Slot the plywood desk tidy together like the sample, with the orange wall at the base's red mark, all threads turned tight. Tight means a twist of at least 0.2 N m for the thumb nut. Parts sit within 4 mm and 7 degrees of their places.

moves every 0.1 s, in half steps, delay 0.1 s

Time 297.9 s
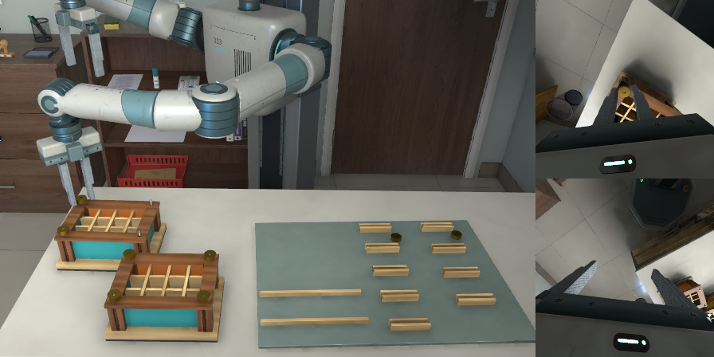C532 R379626601500600500577500436128e344580675 L395676510500600501566499575034e480612503

L503498501498368501500
L503498501501366502500e494494501
L503498501501366502500
L503496501500366500500
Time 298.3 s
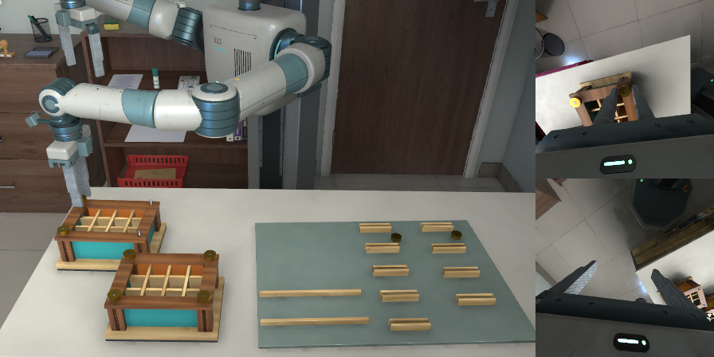C532 R379626601500600500577500436128e344579675 L395676510500600500490500600034e480610503

L503498501500366500500
L502498499500366500500
L502498499500366500500
L503498501500366500500
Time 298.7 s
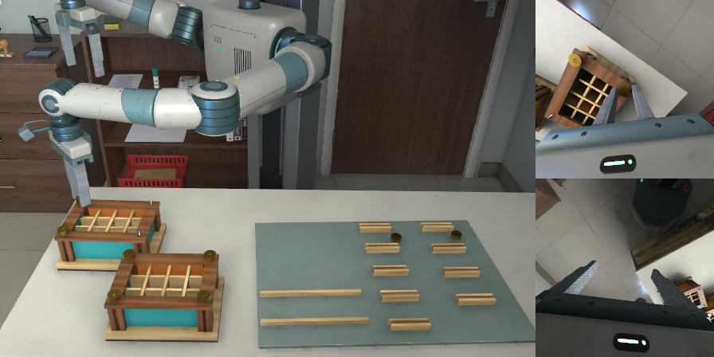C532 R379626601500600500577500436128e344579675 L395677510500600500421500561034e480610503

L503498501500366500500
L503498501498366501500
L503498501498366501500
L503498501500366500500
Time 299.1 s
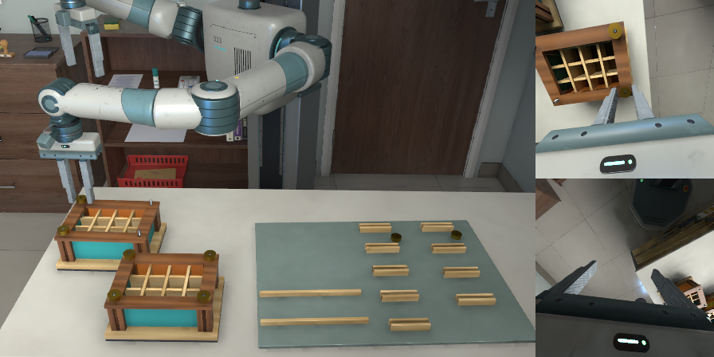C532 R379626601500600500577500436128e344579675 L395677510500600499401500483034e480610503

L503498501500366500500
L503498501500366500500
L503498501500384500500
L503496501500426500500
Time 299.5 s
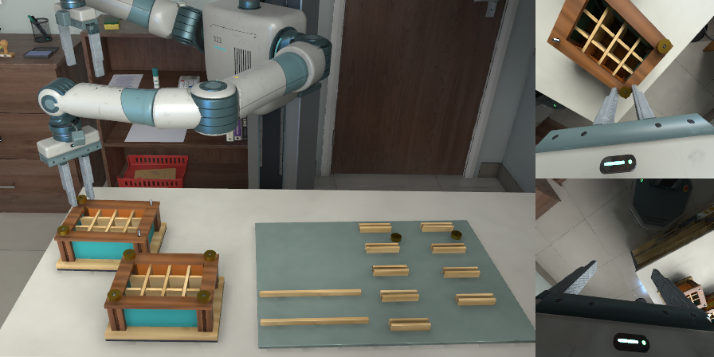C532 R379626601500600500577500436128e344579675 L395677510500600500449500414034e480610503

hold
hold
L503498501500500500466
L503498501500500500500
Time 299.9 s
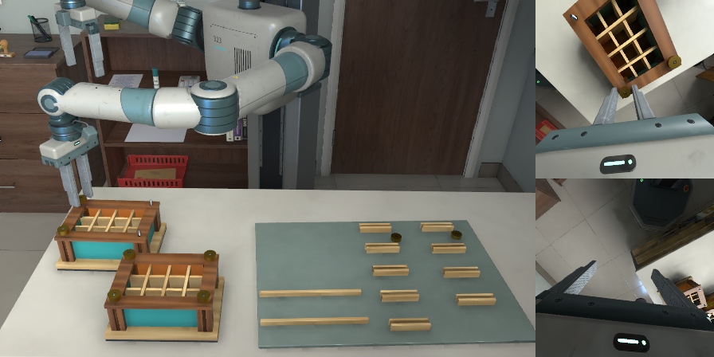C532 R379626601500600500577500436128e344579675 L395676510501600500456500410028e480610503

hold
hold
L504498502500518500500
L504498502500560500500
